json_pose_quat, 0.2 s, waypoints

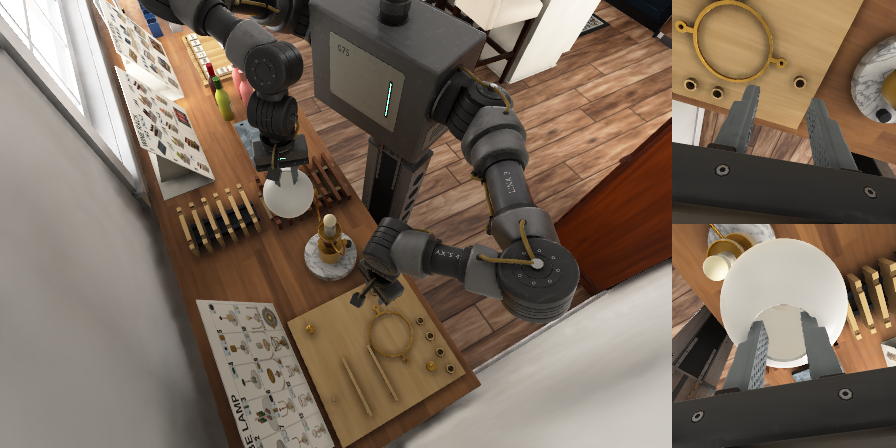R 399 6 405, 0 0 -100, 83 -56 0, 30. L 397 307 215, 0 0 -100, -20 -98 0, 41. Base. Camera 678 430 1079, -36 -33 -87, -69 72 0
{"right": {"position": [0.399, 0.006, 0.405], "rotation": [0.001, 0.884, 0.468, -0.001], "gripper": 0.030}, "left": {"position": [0.397, 0.307, 0.215], "rotation": [0.001, 0.995, -0.102, -0.001], "gripper": 0.041}, "base": [0.000, 0.000, 0.000]}

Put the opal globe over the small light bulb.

{"right": {"position": [0.397, 0.007, 0.421], "rotation": [0.000, 0.883, 0.468, -0.001], "gripper": 0.038}, "left": {"position": [0.398, 0.307, 0.215]}}
